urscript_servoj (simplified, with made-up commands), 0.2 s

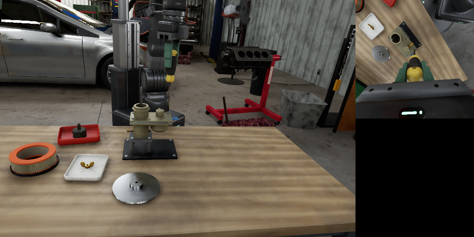R joints 30 10 81 0 89 138, 360 -248 301, 0 0 -100, -22 98 0, 32. Torso joints 385. Base. Camera 862 -846 439, -56 73 -39, 77 63 7
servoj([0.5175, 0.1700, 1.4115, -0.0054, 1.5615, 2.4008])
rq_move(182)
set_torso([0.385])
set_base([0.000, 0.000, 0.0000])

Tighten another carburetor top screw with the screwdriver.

servoj([0.5158, 0.1663, 1.4151, -0.0052, 1.5605, 1.8831])
rq_move(254)
set_base([0.000, 0.000, -0.0001])
